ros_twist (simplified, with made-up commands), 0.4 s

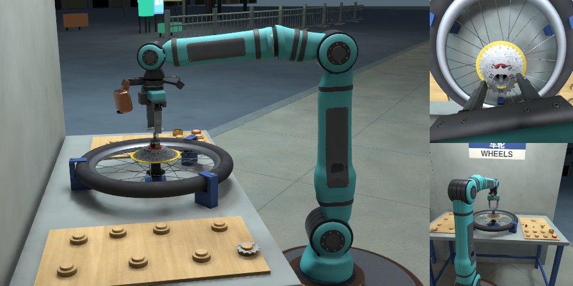R 602 -183 193, 0 0 -100, -12 99 0, 63. Camera 884 1357 601, -29 -92 -28, -95 30 0

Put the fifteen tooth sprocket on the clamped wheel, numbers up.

twist: {linear: {x: 0.000, y: 0.000, z: -0.079}, angular: {x: 0.00, y: 0.00, z: 0.00}}
gripper: {position: 0.054}
